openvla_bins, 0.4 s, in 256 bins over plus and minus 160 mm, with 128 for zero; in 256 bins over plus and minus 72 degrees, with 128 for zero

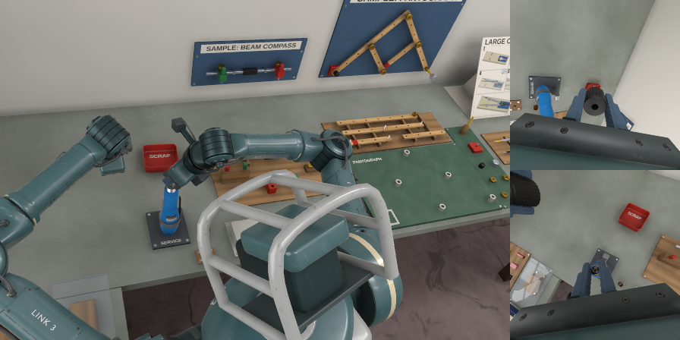R -193 18 1128, -56 31 77, 54 -57 62, 16. L -324 -36 1075, -28 12 95, -20 -98 6, 33. Base. Camera 1112, 17 -65 -74

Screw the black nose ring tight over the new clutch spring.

127 132 132 128 128 128 0 128 128 128 128 128 128 1 128 128 128
